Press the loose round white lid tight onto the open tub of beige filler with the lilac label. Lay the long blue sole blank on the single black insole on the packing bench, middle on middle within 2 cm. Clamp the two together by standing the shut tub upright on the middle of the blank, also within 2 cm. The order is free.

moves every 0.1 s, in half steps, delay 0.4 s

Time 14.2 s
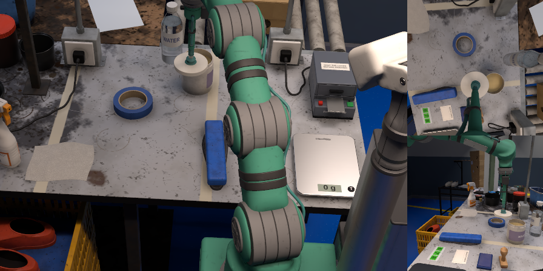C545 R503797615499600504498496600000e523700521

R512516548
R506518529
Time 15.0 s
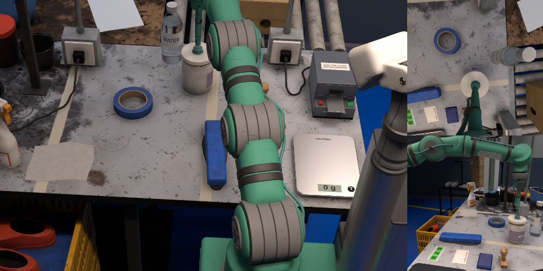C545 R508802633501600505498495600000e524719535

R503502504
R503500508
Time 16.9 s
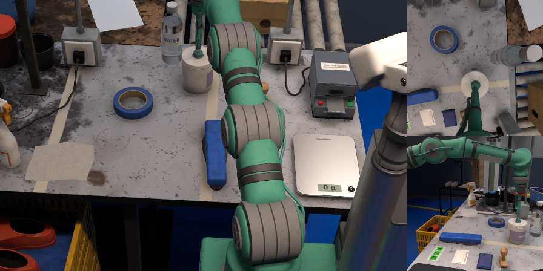C545 R508807634500600505498495600000e524722536

hold
R500496502
R500484498
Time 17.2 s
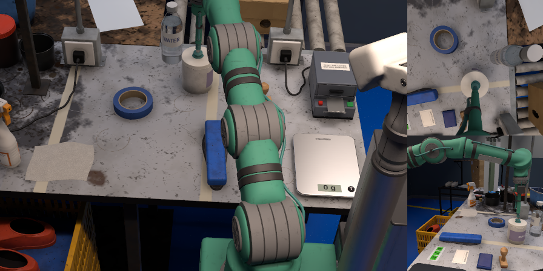C545 R508807634500600505498495600000e524722536

R501456490
R501430480
R505430466
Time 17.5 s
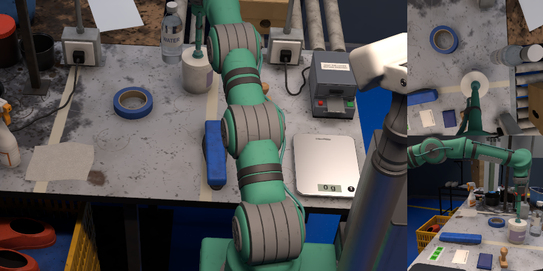C545 R508807634500600505498495600000e524722536

R506446454
R507454448
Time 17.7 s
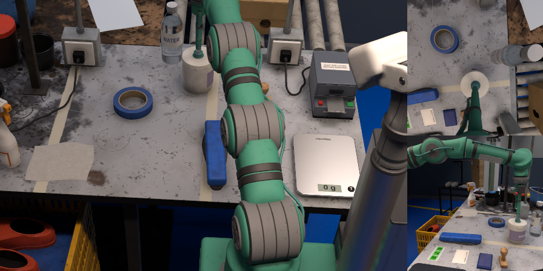C545 R508806633501600504498496600000e524722536

R508470441
R509486435
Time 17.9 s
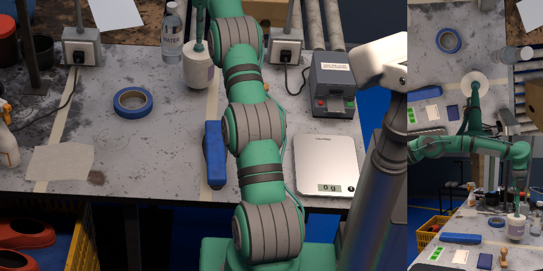C545 R508798631501600505498495600000e524716533

R511492431
R510494425
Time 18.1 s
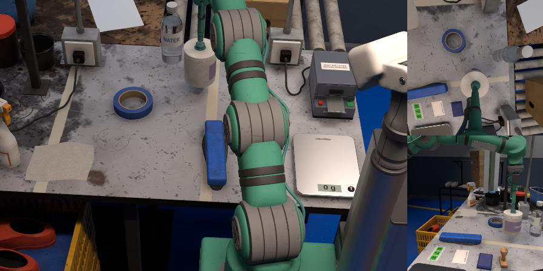C545 R509793625500600505498495600000e525708529

R513496419
R514496413
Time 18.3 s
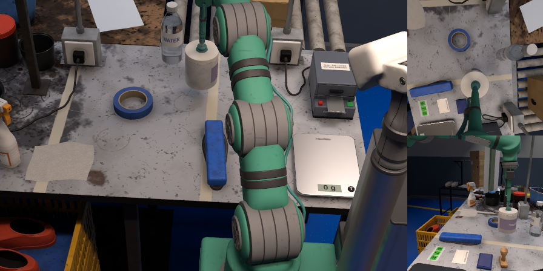C545 R510790618500600505498495600000e526700523

R514496407
R513496401
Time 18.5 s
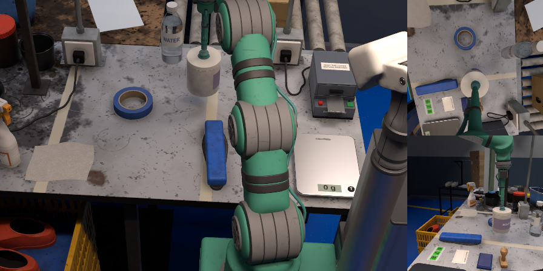C545 R512790611500600506498494600000e527693516

R514496399
R515496401
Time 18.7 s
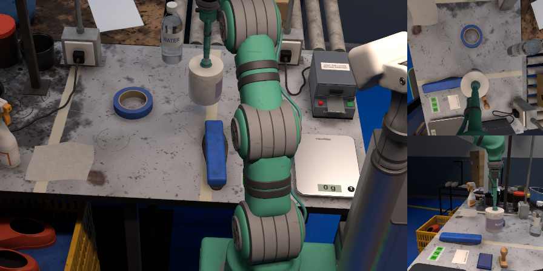C545 R513790601500600506498494600000e529687509

R515496405
R513500419
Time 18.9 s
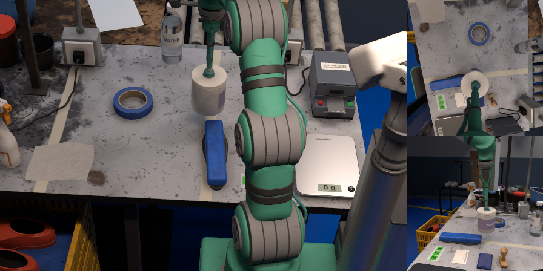C545 R515790591500600506498494600000e530681500

R510508437
R505514460
